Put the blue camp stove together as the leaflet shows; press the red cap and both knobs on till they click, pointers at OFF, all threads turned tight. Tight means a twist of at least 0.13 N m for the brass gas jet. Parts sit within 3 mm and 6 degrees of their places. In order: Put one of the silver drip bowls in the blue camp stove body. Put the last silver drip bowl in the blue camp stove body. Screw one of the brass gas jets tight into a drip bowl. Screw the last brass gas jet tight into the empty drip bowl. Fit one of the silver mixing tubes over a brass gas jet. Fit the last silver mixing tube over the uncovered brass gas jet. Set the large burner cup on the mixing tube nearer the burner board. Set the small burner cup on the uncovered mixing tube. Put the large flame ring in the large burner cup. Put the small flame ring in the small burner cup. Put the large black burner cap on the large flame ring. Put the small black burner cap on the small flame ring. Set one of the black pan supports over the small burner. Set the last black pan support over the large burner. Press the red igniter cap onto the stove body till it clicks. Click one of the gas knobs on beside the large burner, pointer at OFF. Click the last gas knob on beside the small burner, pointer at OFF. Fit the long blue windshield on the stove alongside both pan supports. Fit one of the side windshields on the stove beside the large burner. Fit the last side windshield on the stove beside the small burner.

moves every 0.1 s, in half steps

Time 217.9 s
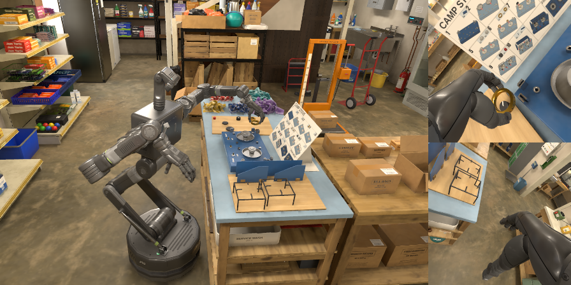C529 R476676503500600500597500474096t515488623i521606624m504606625r487607622l472604602e389673502 L580708705501600500404501528051t515486625i524420626m506419625r490458556l478459551e494675756

L438462381499548503500
L438464381499544503500
L441476391500536500500
L446496402500528500500
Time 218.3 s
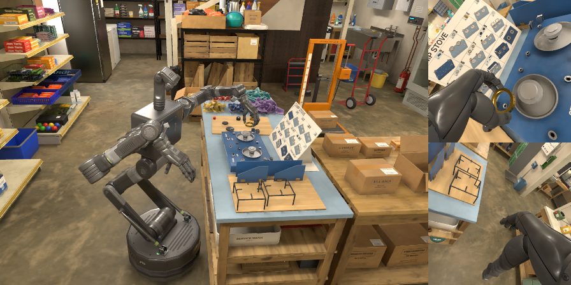C529 R476676502500600500597500474096t515488623i521606624m504606625r487607622l472604602e389673502 L568701682500600500417500555051t515486625i524420626m506419625r490458556l478459551e500678753

L461516428498520501500
L478528460
L492526484498504501500
hold
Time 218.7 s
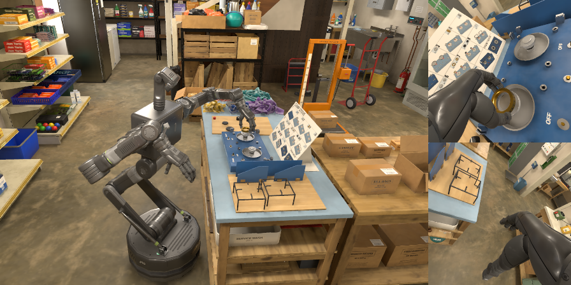C529 R476676502500600500597500474096t515488623i521606624m504606625r487607622l472604602e389673502 L563706672500600500422500562051t515486625i524420626m506419625r490458556l478459551e503679751

L500502500m500505499r500499500
hold
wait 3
L501500502
hold
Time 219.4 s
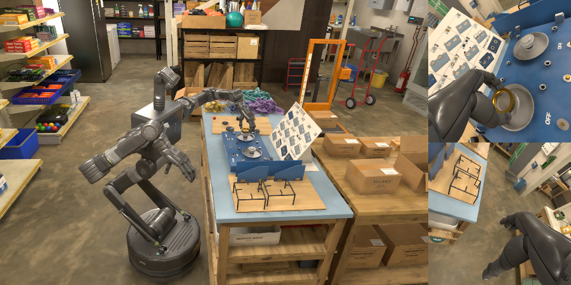C529 R476676502500600500597500474096t515488623i521606624m504606625r487607622l472604602e389673502 L563707672500600500422500563051t515486625i524420626m506419625r490457556l478459551e503679751

hold
L501498502
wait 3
L501500497
L501504497
L499508498
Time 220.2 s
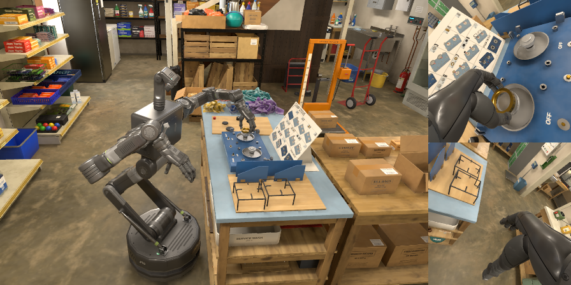C529 R476676502500600500597500474096t515488623i521606624m504606625r487607622l472604602e389673502 L563707672500600500422500563051t515486625i524420626m506419625r490457556l478459551e503679751

L500510500
L500510500
L500510500
L500510500
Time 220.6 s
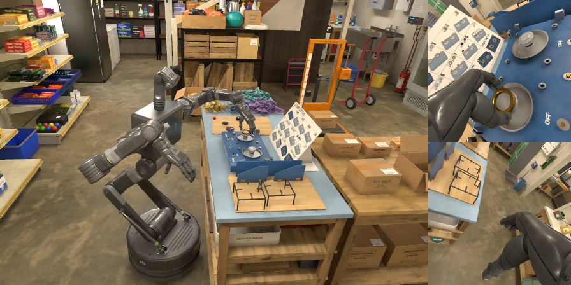C529 R476676502500600500597500474096t515488623i521606624m504606625r487607622l472604602e389673502 L563709672500600500422500563051t515486625i524420626m506419625r490457556l478459551e503679752

L500508500
L500498500
hold
hold
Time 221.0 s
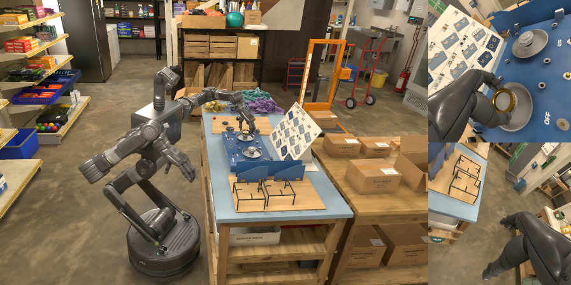C529 R476676502500600500597500474096t515488623i521606624m504606625r487607622l472604602e389673502 L563709672500600500422500562051t515485625i524420626m506419625r490457556l478459551e502679752

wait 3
Lt501491499i499505499m500504499
Lt500496500i500502500m500502500
Lt500501500i500499500m500499500
Lt500501500i500499500m500499500
Lt500502500i500498500m500498500
Lt500502500i500498500m500498500
Lt500506500i500495500m500495500r500500501l500500501
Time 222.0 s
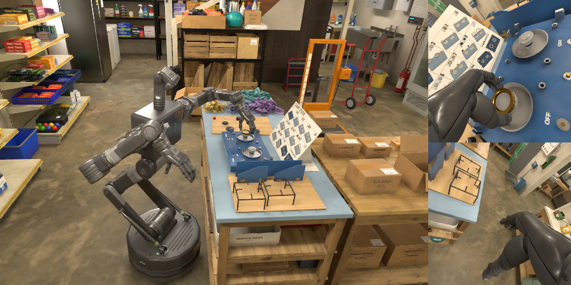C529 R476676502500600500597500474096t515488623i521606624m504606625r487607622l472604602e389673502 L563709672500600500422500563057t515488625i524417626m506416625r490457556l478459551e503679752

Lm500496500r500502503
Lm500498500r500503504l500502505
Lr500503505l500501503
Lr500501506l501503504
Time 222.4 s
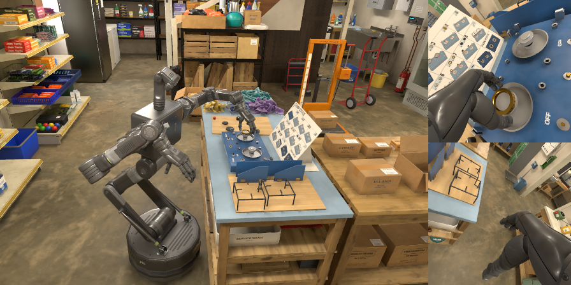C529 R476676502500600500597500474096t515488623i521606624m504606625r487607622l472604602e389673502 L563709672500600500422500563065t515493625i524413626m506413625r490460561l478460555e503679752

Ll501502503
Lr500499503l501501503
Lr500500502
L500498500
L500488500r500500501l500500501
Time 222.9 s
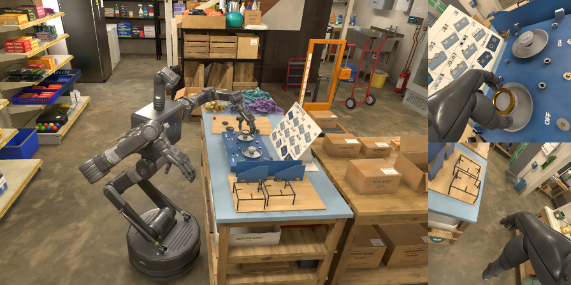C529 R476676502500600500597500474096t515488623i521606624m504606625r487607622l472604602e389673502 L563709672500600500422500562065t515493625i524413626m506413625r490460566l479461558e502679752

L501474502t500498500i500502500m500502500
L505466516500498500500t500499500i499500500m500501500
L509466534500494500500t500493500i499503500m500503500r500500499l500499500
L516480570500488500500t500497500i500503500m500503500r499500500l500499501
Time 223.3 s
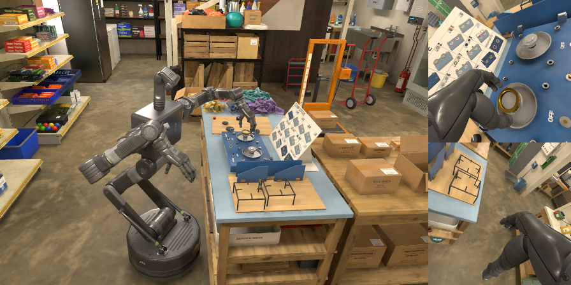C529 R476676502500600500597500474096t515488623i521606624m504606625r487607622l472604602e389673502 L564704675500600500421500561062t515491625i523414626m506415625r490460566l479461559e502679752

L523498596500482500500t500495500i500503500r500500499l500499500
L527512615500478500500t500501500i500501500r500500501
L529516618500474500500t500501500
L529518622500472500500
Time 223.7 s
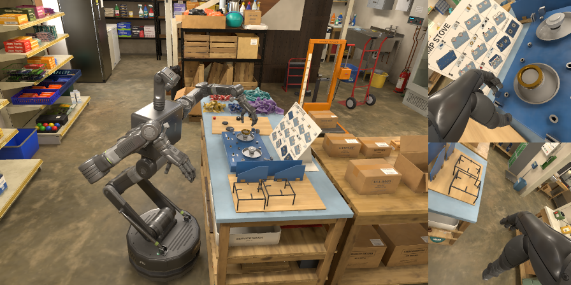C529 R476676503500600500597500474096t515488623i521606624m504606625r487607622l472604602e389673502 L568705696500600499413500549057t515489625i524417626m506417625r490460566l478460559e489672758

L531518621502470499500
L531518621502468499500e460486510
L531518621500466500500
L531516621500466500500
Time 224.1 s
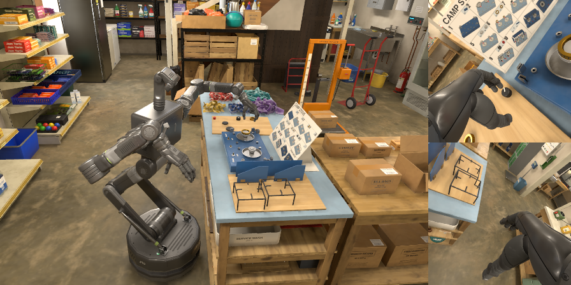C529 R476676503500600500597500474096t515488623i521606624m504606625r487607622l472604602e389673502 L574709720500600499404500530057t515489625i523417626m506417625r490460567l478460559e481669760

L530518620500466500500
L528518621503468501500
L530518620503468501500r500500499
L530516620502470499500
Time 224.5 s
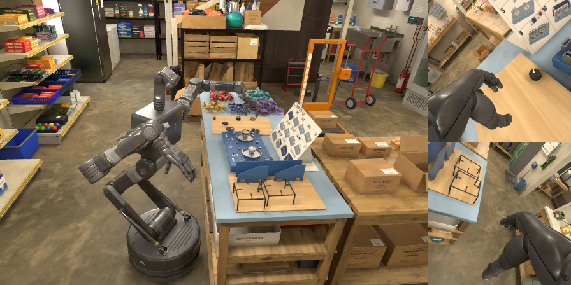C529 R476676503500600500597500474096t515488623i521606624m504606625r487607622l472604602e389673502 L580713744500600500400500508057t515489625i523417626m506417625r490460566l478460559e479668760

L530518617502474499500
L528522609502478499500
L523528593500482500500
L516530562
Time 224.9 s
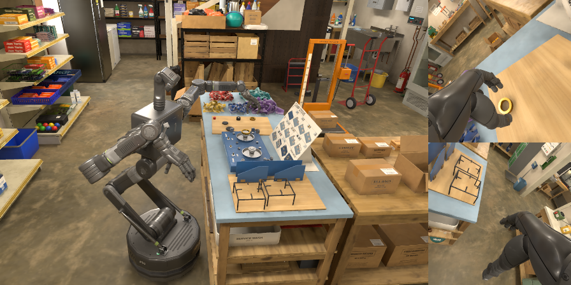C529 R476676503500600500597500474096t515488623i521606624m504606625r487607622l472604602e389673502 L585717766500600499400500492057t515489625i523417626m506417625r490460566l478460559e484670759

L510526532502494499500
L505516509
hold
hold
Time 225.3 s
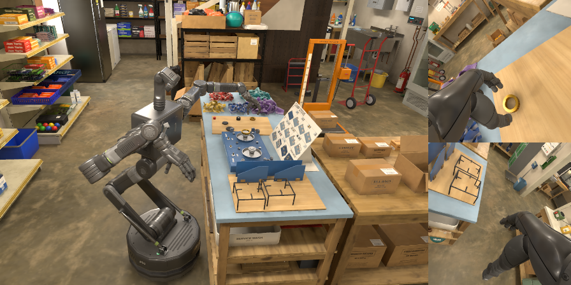C529 R476676503500600500597500474096t515488623i521606624m504606625r487607622l472604602e389673502 L586721771500600500401500489057t515489625i523417626m506417625r490460566l478460559e485671759

hold
L499498498
L499504498
L500516496
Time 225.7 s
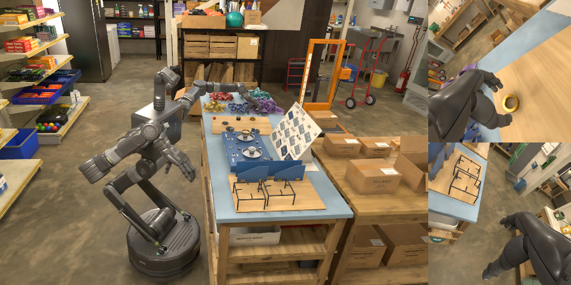C529 R476676503500600500597500474096t515488623i521606624m504606625r487607622l472604602e390673502 L586722771500600500401500489057t515489625i523417626m506417625r490460566l478460559e485671759

L500528496
L501538497
L501536497t500495500i500505500m500505500
L501530497t500490500i500510500m500511500
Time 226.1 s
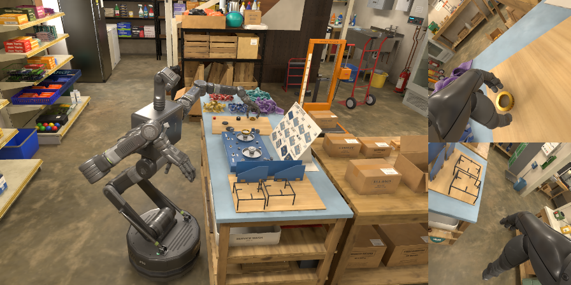C529 R476676503500600500597500474096t515488623i521606624m504606625r487607622l472604602e390673502 L586729770500600500401500489053t515487625i523419626m506420626r490460566l478460559e486671759

L501518497t500499500i500501500m500501500
Lt500493499i500503499m500503499r500500499
Lt501487498i500506499m500506498r500500497l500500498
Lt501481497i499510499m500511498l501500497
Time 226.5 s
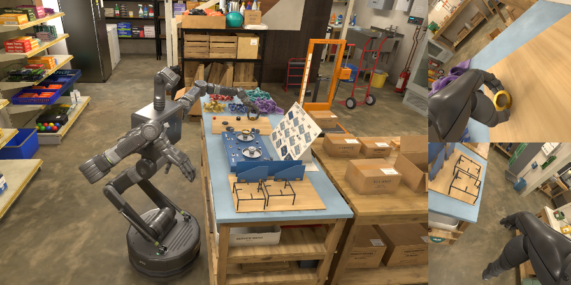C529 R476676503500600500597500474096t515488623i521606624m504606625r487607622l472604602e390673502 L586731770500600500401500489038t516478624i524425625m506425625r490460564l478460558e486671759

Lr500500497
Lt501485497i499508499m500509498r500500497l501499498
Li499509499m500510498l500500498
Lr500500497l500500498
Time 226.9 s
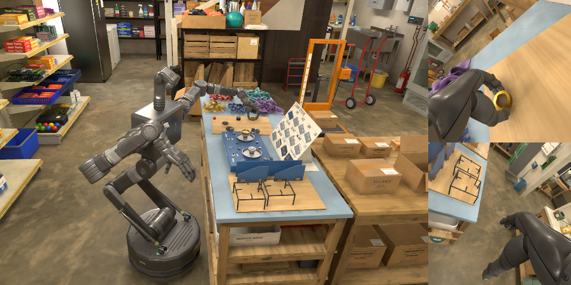C529 R476676503500600500597500474096t515488623i521606624m504606625r487607622l472604602e390673502 L586731770500600500401500489036t516478624i523427625m506426625r490460561l479460555e486671759

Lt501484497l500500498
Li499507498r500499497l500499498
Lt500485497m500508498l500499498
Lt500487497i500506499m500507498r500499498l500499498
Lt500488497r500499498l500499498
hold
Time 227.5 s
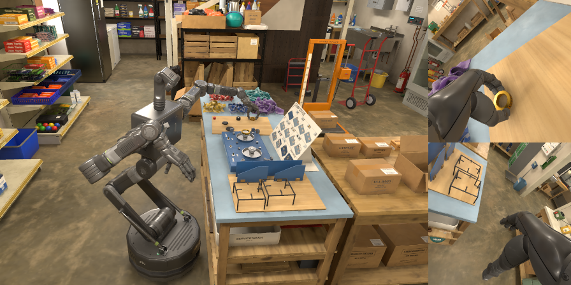C529 R476676503500600500597500474096t515488623i521606624m504606625r487607622l472604602e390673502 L586731770500600500401500489037t515478624i524427625m506427625r490459557l478459552e486671759

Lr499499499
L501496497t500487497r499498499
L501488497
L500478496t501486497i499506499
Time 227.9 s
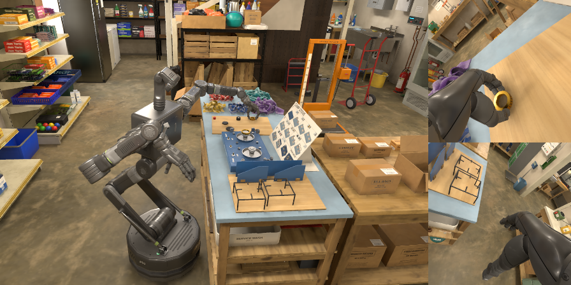C529 R476676503500600500597500474096t515488623i521606624m504606625r487607622l472604602e390673502 L586730770500600500401500489037t515479624i524427625m506427625r490457556l478458551e486671759

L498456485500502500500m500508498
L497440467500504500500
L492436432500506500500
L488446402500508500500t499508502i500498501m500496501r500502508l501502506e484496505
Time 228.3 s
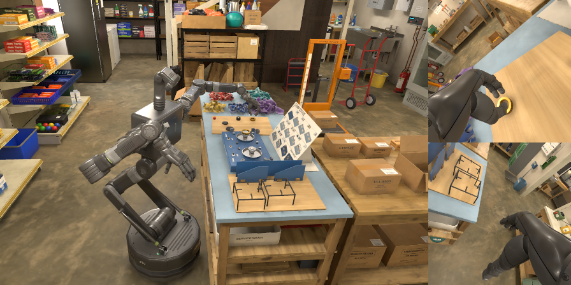C529 R476676503500600500597500474096t515488623i521606624m504606625r487607622l472604602e390673502 L585719761500600500400500492017t516466621i523433624m506434623r490457556l478458551e484669759

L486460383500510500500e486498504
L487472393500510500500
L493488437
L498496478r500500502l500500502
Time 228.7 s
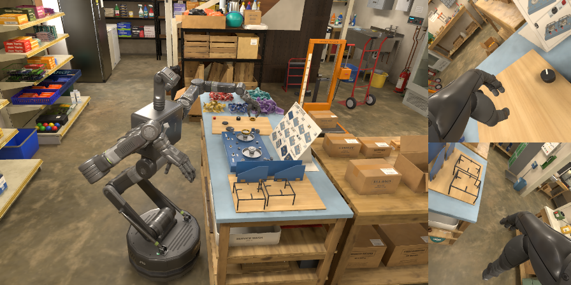C529 R476676502500600500597500474096t515488623i521606624m504606625r487607622l472604602e389673502 L583715745500600501400500497033t515477624i523429626m506428625r490459563l479460557e482669760

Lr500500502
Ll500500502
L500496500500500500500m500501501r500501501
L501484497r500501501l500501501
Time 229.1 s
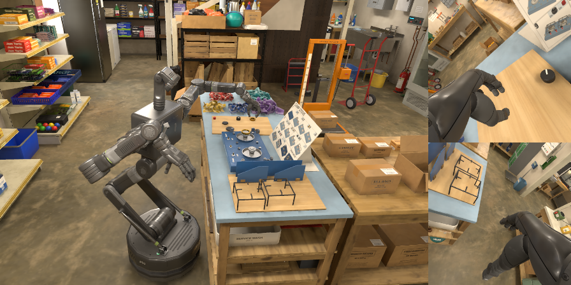C529 R476676503500600500597500474096t515488623i521606624m504606625r487607622l472604602e389673502 L583715745500600500400500497033t515478624i523429626m506429625r490460565l478460559e482669760

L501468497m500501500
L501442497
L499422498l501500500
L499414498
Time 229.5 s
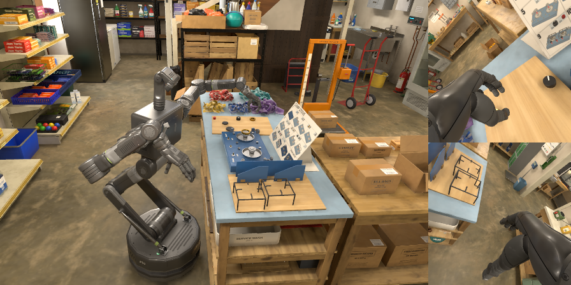C529 R476676503500600500597500474096t515488623i521606624m504606625r487607622l472604602e389673502 L583703745500600500400500497033t515478624i523429626m506430625r490460566l479461560e483669760

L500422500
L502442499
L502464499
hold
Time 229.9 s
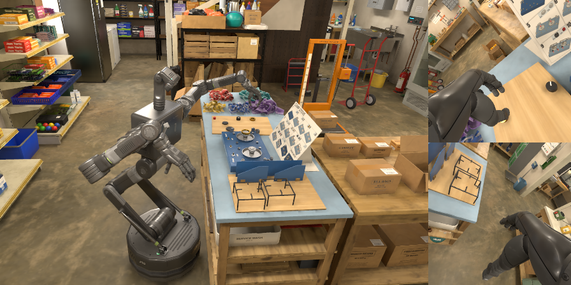C529 R476676503500600500597500474096t515488623i521606624m504606625r487607622l472604602e389673502 L583693745500600500400500497033t515478624i523429626m506430625r490460566l479461560e486671759

hold
L500498500
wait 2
L502502496500498500500
L509514495498492504500
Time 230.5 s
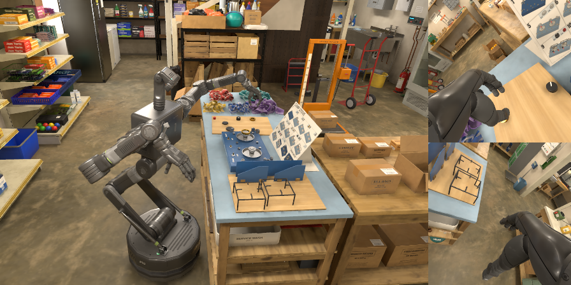C529 R476676503500600500597500474096t515488623i521606624m504606625r487607622l472604602e389673502 L583693745500600500400500496033t515478624i523429626m506430625r490460566l479461560e487671759

L521534488495480508500e528524492
L537552480493468511500e551534484
L550556467495458510500
L559554458498452508500
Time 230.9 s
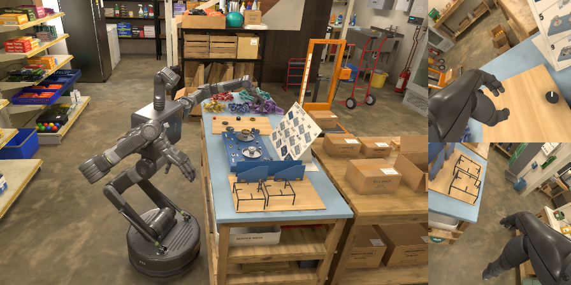C529 R476676503500600500597500474096t515488623i521606624m504606625r487607622l472604602e389673502 L590703740494600495404493474033t515478624i523429626m506430625r490460566l479461560e495676755

Re500502500 L562536451504450502500e578518458
L561516450509452495500e574508456
L553494456511460491500e560494460
L537492468509470492500e544494469
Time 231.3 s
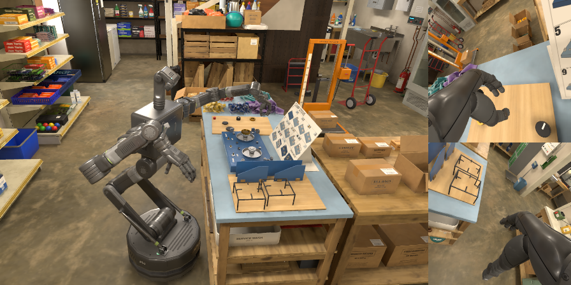C529 R477676502500600500597500474096t515488623i521606624m504606625r487607622l472604602e390673502 L602706732498600498416497446033t515478624i523429626m506430625r490460566l479461560e509678747

Re499500503 L520490483506484494500
L506494494502494496500
hold
hold
